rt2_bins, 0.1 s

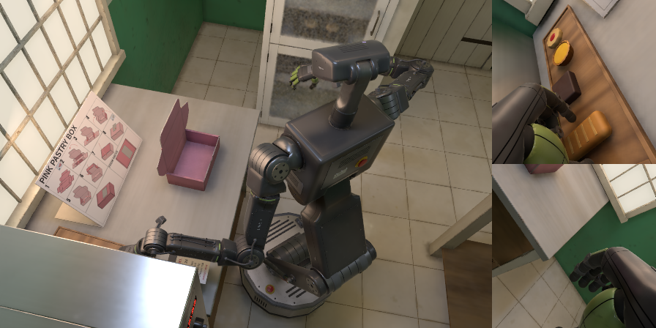R 421 -241 973, 24 -13 -96, 50 86 1, 60, tips 15 9 124, 21 84 125, 4 84 125, -13 85 122, -27 87 109. L 130 683 821, -18 16 -97, -67 -74 0, 33, tips 15 -14 124, 15 -80 125, 6 -43 74, -10 -40 67, -22 -39 59. Base. Camera -402 626 2075, 46 -33 -83, -53 -84 4

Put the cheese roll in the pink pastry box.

0 128 128 128 128 128 128 95 128 128 128 128 128 128 128 128 128 128 128 128 128 128 128 128 128 128 128 128 128 167 128 128 128 128 128 128 128 128 128 128 128 128 128 128 128 128 128 128
